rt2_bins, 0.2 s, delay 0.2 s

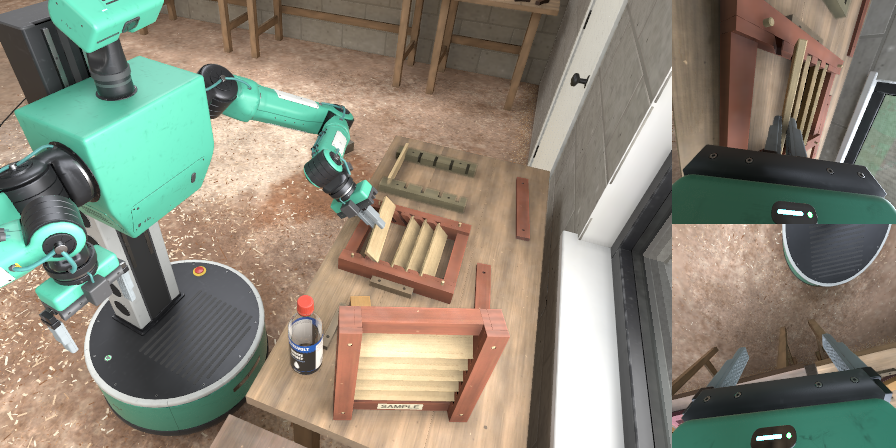R 313 -339 205, 0 0 -100, 0 100 0, 110. L 564 261 67, 68 20 -70, 70 9 71, 8. Base. Camera 866 -566 859, -34 66 -67, 87 48 4

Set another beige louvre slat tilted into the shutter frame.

0 128 128 128 128 128 128 0 131 129 124 124 127 123 255 128 128 128
